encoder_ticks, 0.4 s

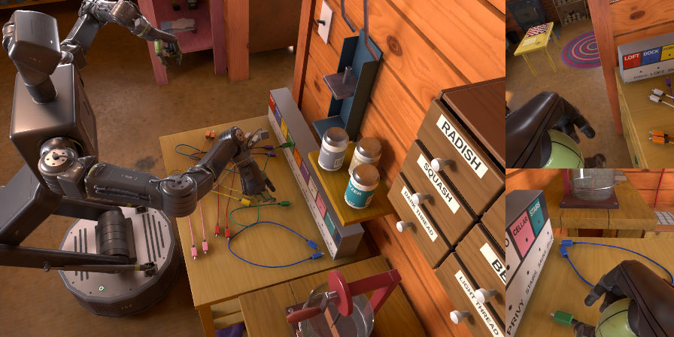R joints 88 32 -102 84 -133 102 -11, 608 -294 61, 57 -15 -81, -26 -97 0, 12, tips 15 28 124, 15 66 125, 7 43 74, -10 40 66, -21 40 59. L joints 90 71 -57 135 81 -87 84, 396 212 246, 8 -36 -93, -97 -23 0, 12, tips 15 -27 125, 15 -65 125, 6 -44 74, -10 -40 66, -21 -39 59. Torso joints 282. Base. Camera 325 -985 1125, 19 59 -78, 96 -29 1
3051,2417,890,2999,531,3206,1923,12,15,28,124,15,66,125,7,43,74,-10,40,66,-21,40,59,3077,2854,1394,3579,2967,1063,2998,12,15,-27,125,15,-65,125,6,-44,74,-10,-40,66,-21,-39,59,282,0,0,2048

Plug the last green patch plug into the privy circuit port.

3017,2378,878,2890,507,3133,1897,12,14,28,124,15,66,125,7,44,74,-10,40,66,-21,40,59,3077,2854,1394,3579,2968,1063,2998,12,15,-27,125,15,-65,125,6,-44,74,-10,-40,66,-21,-39,59,282,0,0,2048
